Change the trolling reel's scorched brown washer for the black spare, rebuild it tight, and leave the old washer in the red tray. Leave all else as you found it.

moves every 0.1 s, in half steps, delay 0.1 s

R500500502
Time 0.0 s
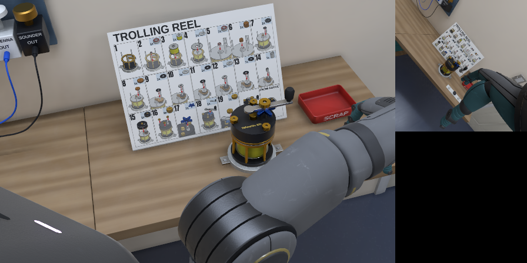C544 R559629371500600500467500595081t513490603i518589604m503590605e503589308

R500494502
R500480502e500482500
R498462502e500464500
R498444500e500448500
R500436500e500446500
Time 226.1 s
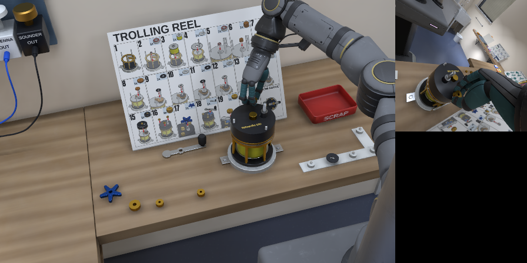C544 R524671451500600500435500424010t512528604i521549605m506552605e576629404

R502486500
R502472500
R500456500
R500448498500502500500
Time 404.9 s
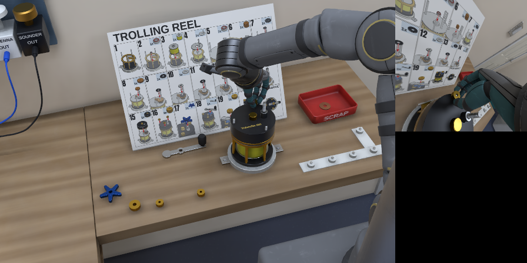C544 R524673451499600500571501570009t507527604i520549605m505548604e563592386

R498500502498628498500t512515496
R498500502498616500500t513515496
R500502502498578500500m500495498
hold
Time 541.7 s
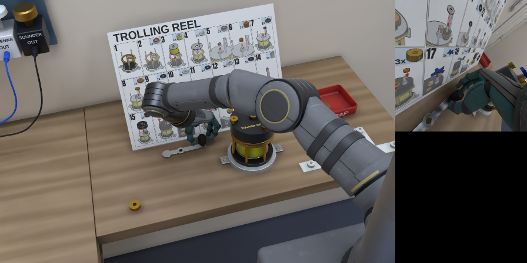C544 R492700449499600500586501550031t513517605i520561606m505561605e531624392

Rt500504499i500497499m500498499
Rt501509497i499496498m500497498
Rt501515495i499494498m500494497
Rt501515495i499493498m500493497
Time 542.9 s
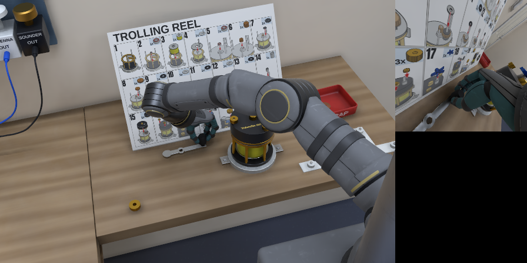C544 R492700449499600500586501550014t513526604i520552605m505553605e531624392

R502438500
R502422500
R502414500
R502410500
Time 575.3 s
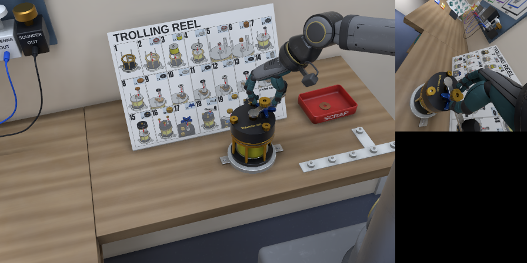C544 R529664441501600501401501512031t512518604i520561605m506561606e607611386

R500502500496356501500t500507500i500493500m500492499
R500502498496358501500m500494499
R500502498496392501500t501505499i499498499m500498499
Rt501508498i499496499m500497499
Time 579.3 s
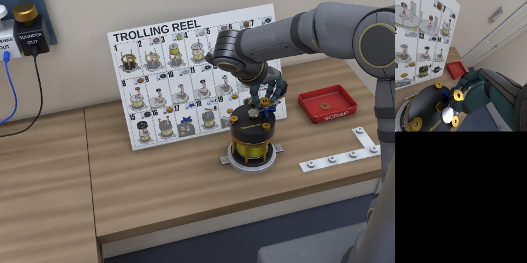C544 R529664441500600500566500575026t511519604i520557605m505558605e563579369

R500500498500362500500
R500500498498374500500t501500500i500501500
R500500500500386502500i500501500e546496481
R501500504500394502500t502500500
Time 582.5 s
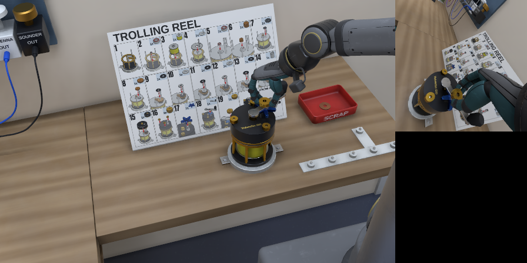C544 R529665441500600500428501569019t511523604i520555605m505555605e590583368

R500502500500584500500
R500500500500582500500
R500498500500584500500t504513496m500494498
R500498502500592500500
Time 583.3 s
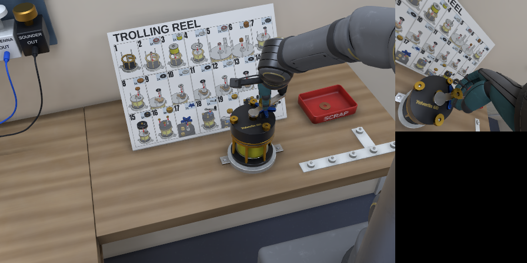C544 R529665441499600499529501596019t512524604i520556605m505555605e564577363

R498500502502632498500
R500500502500632498500
R500500502498632498500
R500500502498634498500e454574584
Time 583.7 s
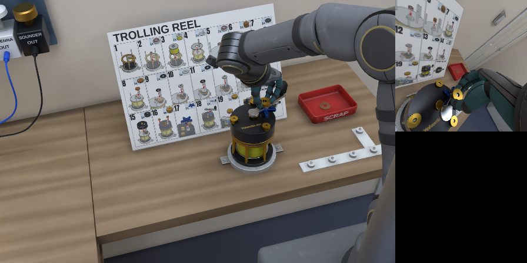C544 R529664441498600501587501549020t512523604i520555605m505555605e556585376

R500500502497618496500
R500500502497580496500
R500500500498522498500t502508498i500497499m500497499
R500500502498454500500t501501500i500499500m500499500
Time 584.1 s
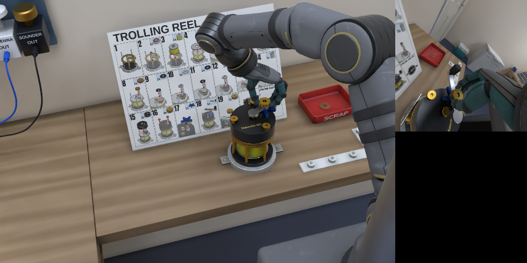C544 R529665441500600501600500492020t511523604i520555605m505555605e552593385

R502500502498400500500t500499500i500501500m500501500
R502498502500370498500t500498500i500501500m500501500
R500500498500358498500t500498500i500502500m500502500
R502500498500356498500t500498500i500503500m500503500e554440415
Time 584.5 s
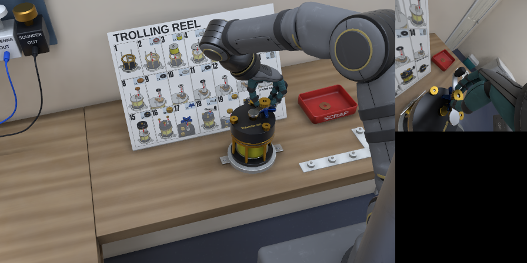C544 R529665442499600500595501532023t512521604i520556605m505557605e555586378

R502500498500356500500t500498500i500503500
R502500498500358500500
R500500498500364500500
R500500498500378500500i500502500m500501500
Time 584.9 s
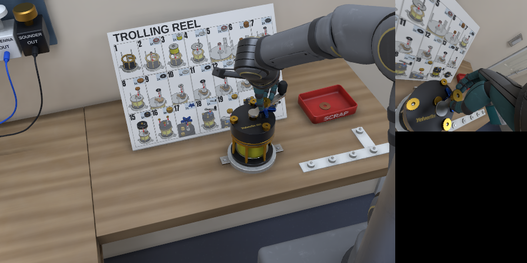C544 R529665441500600500531500595028t512518604i520559605m505559605e565576361

R500500500500392500500
R500500502500402500500t501499500m500501500
R501500504500404502500m500501500e594518536
R501500506500404502500
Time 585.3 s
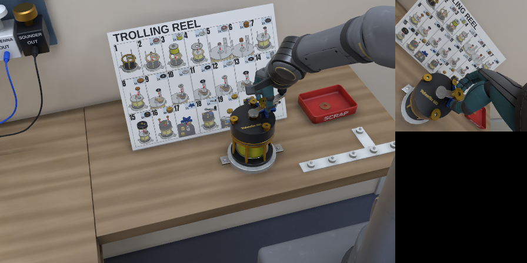C544 R529665440501600499475501597030t512518604i520561605m505560605e569575358

R499494506501398504500
R499490506501384504500t500500501
R501488506501370506500
R503492506499360504500
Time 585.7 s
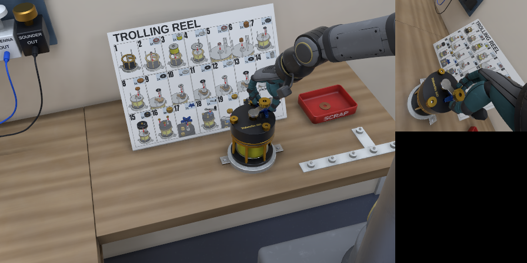C544 R528665440502600500419502559031t512517604i520561605m505561605e599591374

R505496505499356504500
R502500502498356502500
R500502502498356502500t500505500i500496500m500495500
R500502500498356500500t500506500i500490500m500490500
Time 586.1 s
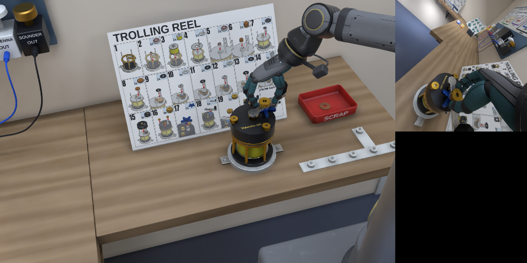C544 R529664441501600501402501481031t512518605i520561605m505561605e602613390

R500502500496374501500t500506500i500490500m500490500e400560572
R500502498496416501500t500506500i500499500m500494500
Rt500503499i499497499m500499499
Rt501509497i499495498m500497498
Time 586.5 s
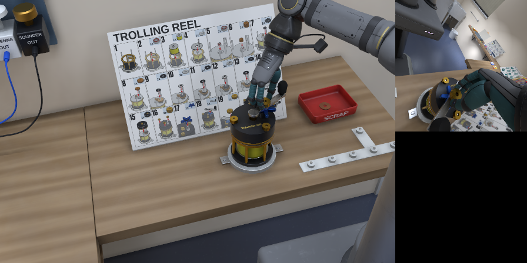C544 R528664441499600501434500425021t512522605i520556606m505553606e589620400

Rt501514496i499491498m500494497
Rt502516495i499491497m500493497
hold
R504500499500534500500
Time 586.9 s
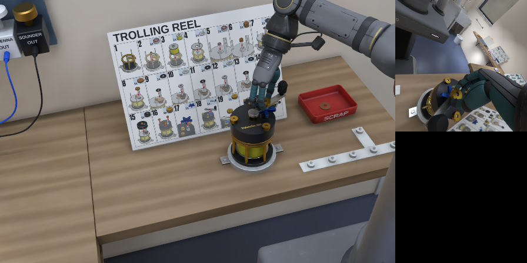C544 R528665441500600500436500423019t512523604i520555605m505553605e589620400

R504500499500576500500
R504498499500612500500
R504498499498628500500e590444426
R502500498498634502500
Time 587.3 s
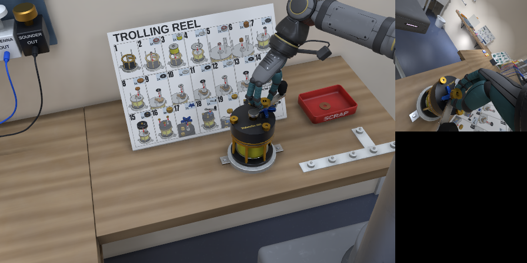C544 R528665441501600501410501456019t511524604i521556605m506554605e597617395

R502500498498634502500
R500500498499634504500
R500500498499632504500
R500500498498622502500
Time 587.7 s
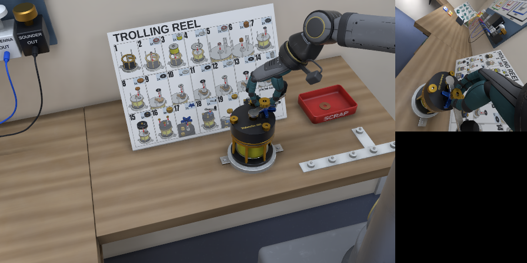C544 R529665441501600500408501540019t511523604i520555605m506554605e603596377

R500502498498610502500
R500502498500598502500
R500502498500590502500t505515496
R500500498500586500500
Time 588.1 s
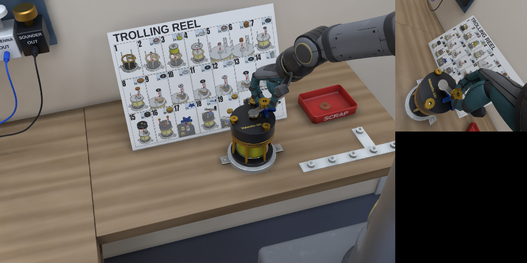C544 R529665441501600499441501581019t510523604i520555605m506554605e587581366

R498498498500584502500
R498498498500592502500
R498498500502602502500t506515496
R498498502502614500500
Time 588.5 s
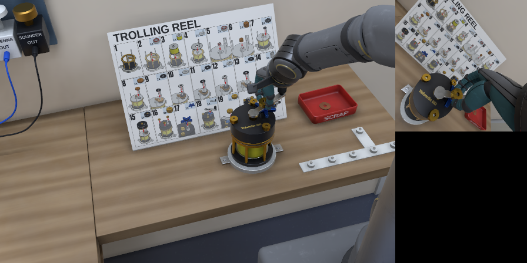C544 R529665441500600498488502599019t511524604i520555605m505554605e568575358

R498498502502624500500e470520553
R498498502502630500500
R496500503502632500500
R496500503502634498500
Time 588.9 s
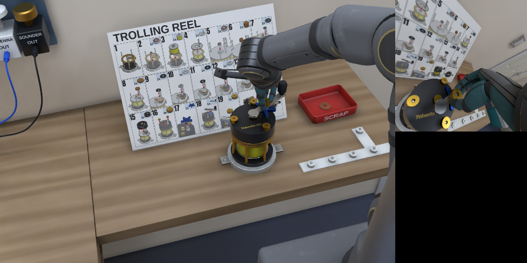C544 R529665441499600499563501578019t512523604i520555605m505553605e561579368

R498500502500634498500
R498500502500634498500
R498500502500630498500
R498500502500600498500t506516495
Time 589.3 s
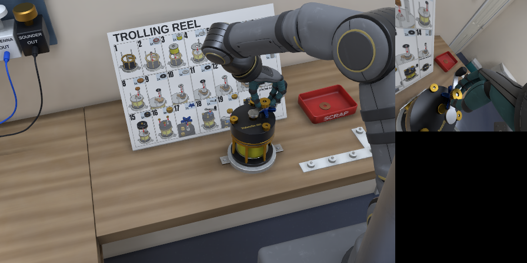C544 R529665441499600500598501522019t511523604i520555605m505554605e554586378

Rt506513496i499493499m499494498
R501500504500488500500t502505499i499497499m500497499e508496499
R503500504500426502500t499499500i500500499m501500500
R503500504500382502500t499498500i500501499m501501500
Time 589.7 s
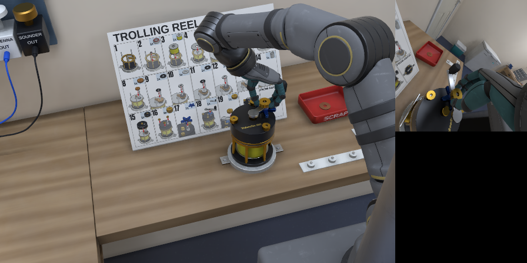C544 R529665441500600499600500504020t512522604i520556605m505554605e552591382

R501500504502364500500t500498500i500502500m500502500
R500500500502358500500t500498500i500503501m500502500
R500500498500358500500t500496500i500505501m500505500
R502498498500358500500i500503500
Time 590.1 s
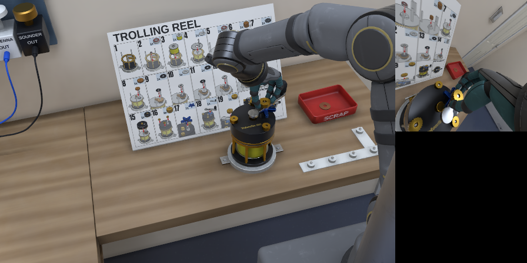C544 R528665441500600500566500575027t512519605i520559605m506558606e559580369

R502500498500360500500t501498500
R502500498500372502500
R502500500500386502500e542490471
R502500502500400502500
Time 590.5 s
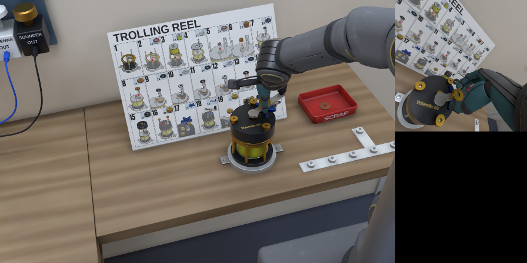C544 R528665440501600499503501600031t512517605i520560605m506560605e564575360

R503502504500406502500m500501500
R501500504500406502500e617530549
R501496506501404504500
R501490506501392506500e674596583
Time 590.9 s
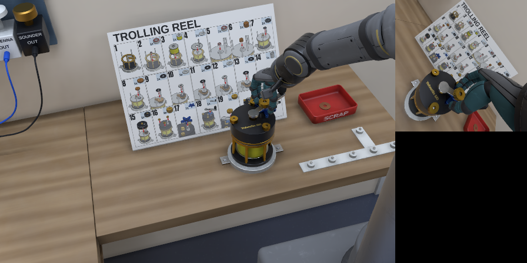C544 R528666440502600499443502582032t512517605i520560605m506561605e582578365

R501488506499378506500
R501490506499366504500
R503496506499360504500
R503500504498358502500
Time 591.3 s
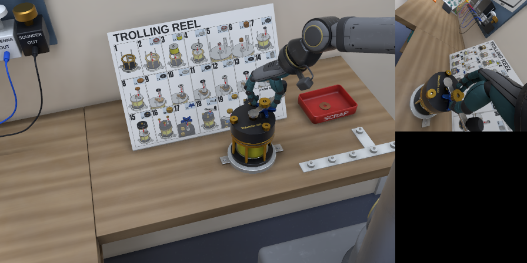C544 R528664441501600501402501522032t512517605i520560605m506561605e604601380

R502502502496356503500t500502500i500499500m500498500
R500502500496356501500t500508500i500494500m500492500
R500502498496360501500m500493500
R500502498496394501500t501506499i499498500m500497499
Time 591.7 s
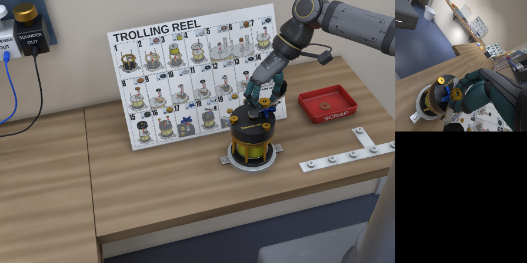C544 R529665441500600501413501451024t512521605i520558605m506557606e600615393

R502500498t501509497i499496499m500497498
R504500497498478498500t501514495i499494498m500496497
Rt500511497i499494499m500496499
Rt500509498
